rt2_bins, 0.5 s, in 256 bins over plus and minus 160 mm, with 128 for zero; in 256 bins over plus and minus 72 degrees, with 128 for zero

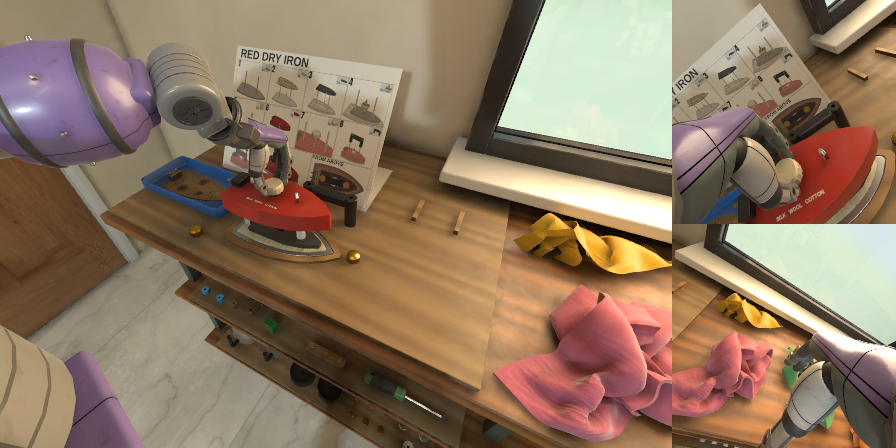R 462 -202 218, 0 0 -100, 100 0 0, 96, tips 15 -12 123, 21 106 124, 4 106 125, -13 107 122. L 436 431 145, 0 3 -100, -97 -23 -1, 28, tips 15 -26 124, 24 -68 126, 6 -69 125, -10 -43 56. Base. Head 41 43. Camera 174 54 460, 55 48 -68, 65 -76 0

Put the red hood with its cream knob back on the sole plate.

0 128 128 128 128 128 128 0 128 128 128 128 128 128 128 128 128 128 128 128 128 127 88 129 129 134 220 128 128 128 128 128 128 128 128 128 128 128 128 128 128 128 128 128
